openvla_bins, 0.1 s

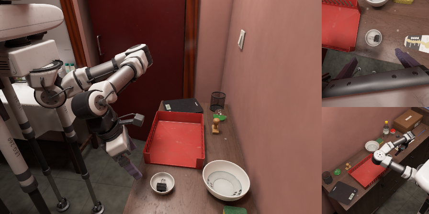R -80 159 578, 40 74 54, 24 49 -84, 110. Camera 592, -3 -86 -50

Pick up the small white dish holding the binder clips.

136 138 137 131 126 121 255
